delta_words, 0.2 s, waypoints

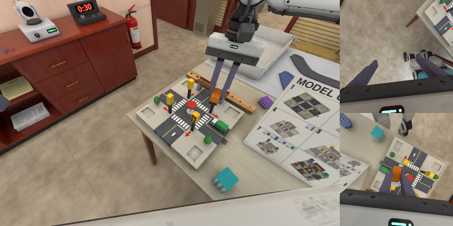R 152 326 325, -8 98 -18, -90 0 44, 25. L -366 182 152, 0 100 0, 99 0 13, 128. Base. Camera 1346, 0 80 60, 100 0 0

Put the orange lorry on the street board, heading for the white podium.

R left 50 up 8 near 17 tipnear 1 cw 7 tipleft 1 close 24 L right 0 B500500500
